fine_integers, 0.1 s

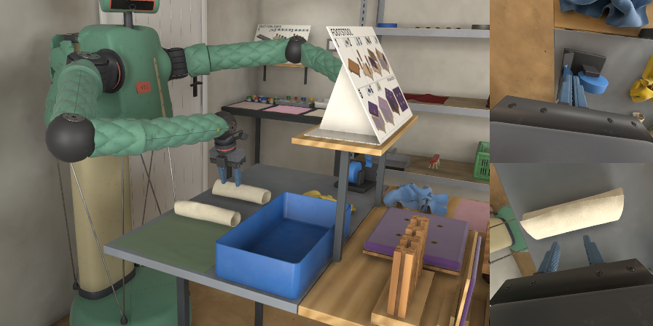R 573 -110 873, 1 26 -97, 100 -3 0, 45. L 929 303 923, -1 -9 -100, -14 -99 9, 2. Base. Camera 1311 -1423 1385, -44 85 -28, 88 47 2
57273,-11030,87302,-21163,-20542,-2784,4500,92889,30253,92347,30437,-2197,-50,151,0,0,0

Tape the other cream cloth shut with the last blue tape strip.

57266,-11029,87319,-21170,-20548,-2780,4500,92757,29277,92277,31809,-2298,3,0,6,-11,-3
